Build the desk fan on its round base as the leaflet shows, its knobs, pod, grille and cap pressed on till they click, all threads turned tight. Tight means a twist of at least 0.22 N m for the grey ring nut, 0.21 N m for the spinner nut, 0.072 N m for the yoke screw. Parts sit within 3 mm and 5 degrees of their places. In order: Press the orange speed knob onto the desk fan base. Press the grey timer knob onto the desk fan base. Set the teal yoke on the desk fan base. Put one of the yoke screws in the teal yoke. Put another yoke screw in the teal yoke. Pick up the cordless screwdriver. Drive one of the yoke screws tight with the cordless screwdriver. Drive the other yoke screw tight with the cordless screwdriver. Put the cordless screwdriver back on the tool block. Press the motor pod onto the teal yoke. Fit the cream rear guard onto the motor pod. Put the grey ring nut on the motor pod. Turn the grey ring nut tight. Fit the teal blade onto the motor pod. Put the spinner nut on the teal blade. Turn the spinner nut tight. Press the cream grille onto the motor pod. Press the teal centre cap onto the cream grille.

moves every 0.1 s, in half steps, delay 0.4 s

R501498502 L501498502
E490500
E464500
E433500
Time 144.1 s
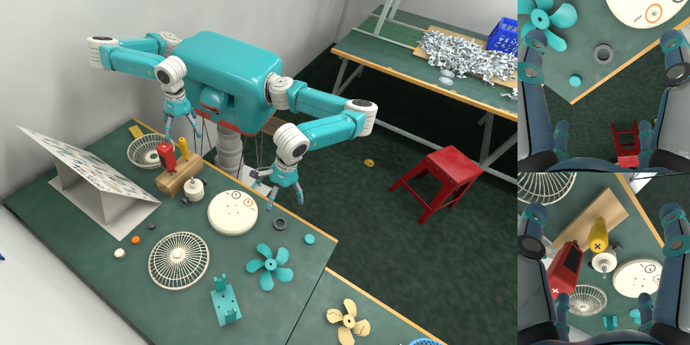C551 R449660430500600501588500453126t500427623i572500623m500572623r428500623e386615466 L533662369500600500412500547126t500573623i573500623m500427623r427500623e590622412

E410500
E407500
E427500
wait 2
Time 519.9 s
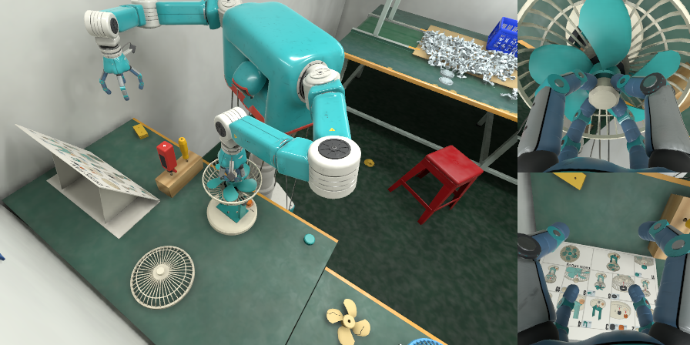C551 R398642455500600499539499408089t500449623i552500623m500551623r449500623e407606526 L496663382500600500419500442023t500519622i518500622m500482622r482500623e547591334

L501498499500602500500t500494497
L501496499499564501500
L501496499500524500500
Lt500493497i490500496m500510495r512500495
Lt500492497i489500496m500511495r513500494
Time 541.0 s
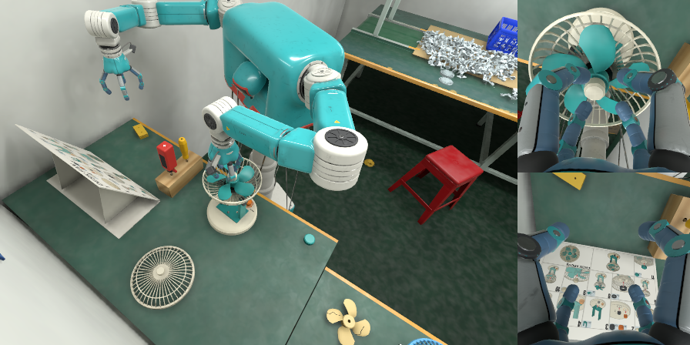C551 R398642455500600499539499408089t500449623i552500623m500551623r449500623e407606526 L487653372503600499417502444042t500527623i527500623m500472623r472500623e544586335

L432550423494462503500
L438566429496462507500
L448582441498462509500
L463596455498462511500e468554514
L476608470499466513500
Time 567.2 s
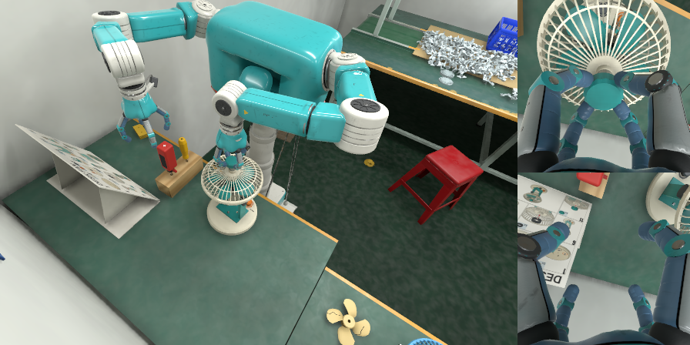C551 R438629390500600500553500415089t500449623i552500623m500551623r449500623e406590454 L496644382501600500585500553033t500523622i523500622m500477622r477500622e563584358

L501522502
L501518504
L503514503
L503506501
hold
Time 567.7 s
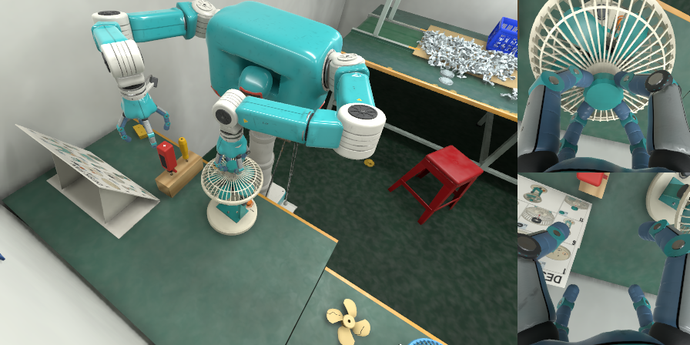C551 R438629390500600500553500415089t500449623i552500623m500551623r449500623e406590454 L496651381502600502585497553033t500523622i523500622m500477622r477500622e563588358

hold
L501504502t500482491i474501486m500526486r526501486
L501510502t500472483i463500473m500538473r538500473
L503514501t500470480i460500469m500540469r540500469
L503520501
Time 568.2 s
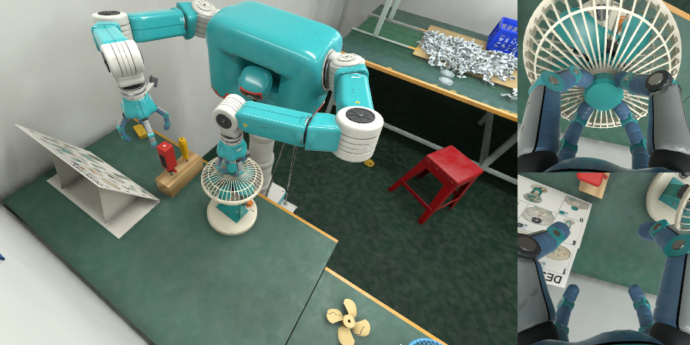C551 R438629390500600500553500415089t500449623i552500623m500551623r449500623e406590454 L496653381501600502585498553033t500523622i523500622m500476622r477500622e563589357

Lm500540470
L503516501m500540470
hold
hold
L503504501
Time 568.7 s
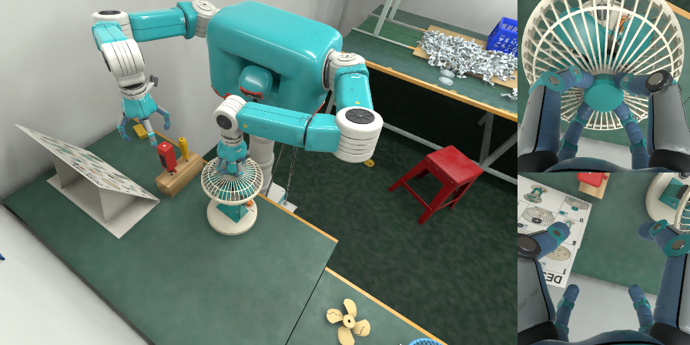C551 R438629390500600500553500415089t500449623i552500623m500551623r449500623e406590454 L496654382501600502585498553031t500522621i522500621m500477621r478500621e563590357

L503492501
L503492501
L503492501
hold
hold
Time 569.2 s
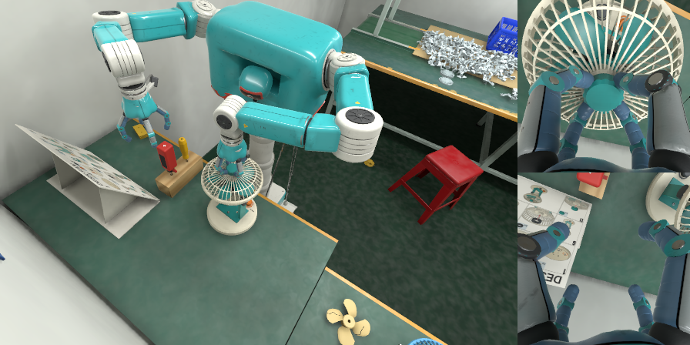C551 R438630390500600500553500415089t500449623i552500623m500551623r449500623e406591454 L496654381501600502585498553031t500522621i523500621m500477621r478500621e563590357

hold
L503494501t500484492i476500488m500524488r524500488
L503498501t500499500i499500500m500501500r501500500
Lt500501500i501500500m500499500r499500500
Lt500502500i502500500m500498500r498500500
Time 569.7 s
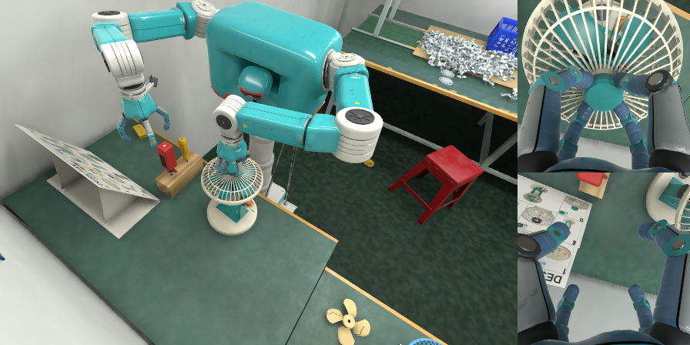C551 R438629390500600500553500415089t500449623i552500623m500551623r449500623e406590454 L496654381501600502585498553031t500522621i523500621m500477621r478500621e563590357

Lt500503500i503500500m500498500r497500500
L501496502t500505500i505500500m500495500r495500500
L501482504t500506501i507500501m500493501r494500501
L505464507t500505501i505500501m500495501r495500501
L514456520r496500501
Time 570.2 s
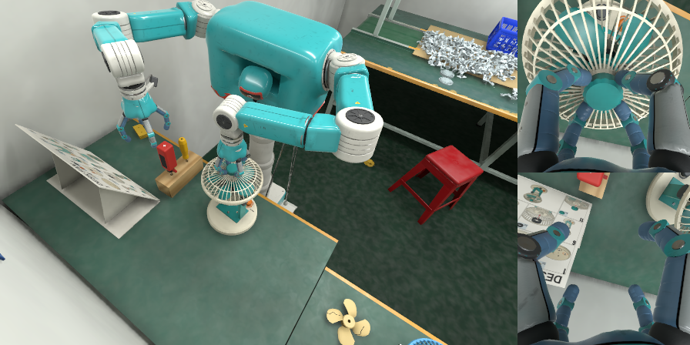C551 R438629390500600500553500415089t500449623i552500623m500551623r449500623e406590454 L496654381501600502585498553038t500525622i526500622m500474622r475500622e563590357

L524452536t500502500
L534450549i501500500m500499500
L536450555t500501500
L531458548
L524468536e507472506
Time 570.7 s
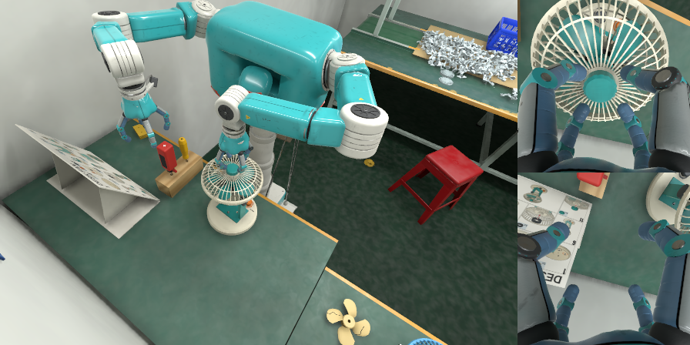C551 R438629390500600500553500415089t500449623i552500623m500551623r449500623e406590454 L499645385501600502585498553050t500532623i532500623m500468623r468500623e565585358

L513482518
L505494507
hold
L501498502
hold
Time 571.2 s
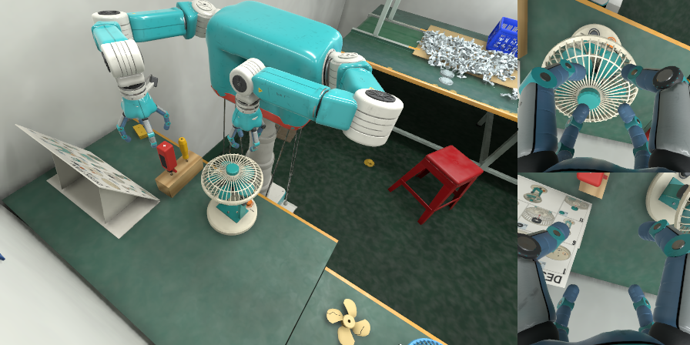C551 R438629390500600500553500415089t500449623i552500623m500551623r449500623e406590454 L506636396501600502585498553051t500532623i533500623m500467623r468500623e568578359

hold
hold
hold
hold
hold
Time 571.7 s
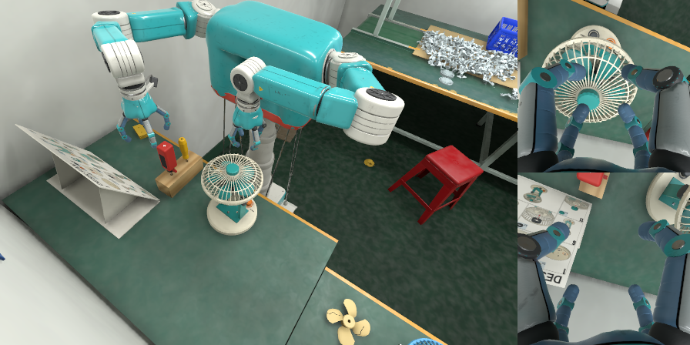C551 R438629390500600500553500415089t500449623i552500623m500551623r449500623e406590454 L506636396501600502585498553052t500532623i533500623m500467623r468500623e568578359

hold
hold
hold
hold
hold
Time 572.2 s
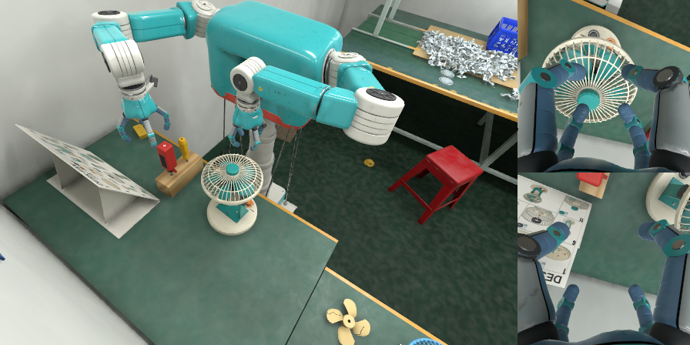C551 R438629390500600500553500415089t500449623i552500623m500551623r449500623e406590454 L506636396501600502585498553052t500532623i533500623m500467623r468500623e568578359

hold
hold
hold
hold
hold
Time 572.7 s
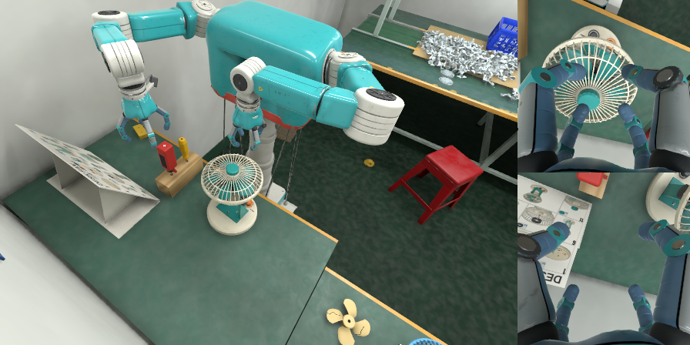C551 R438629390500600500553500415089t500449623i552500623m500551623r449500623e406590454 L506636396501600502585498553052t500532623i533500623m500467623r468500623e568578359

done
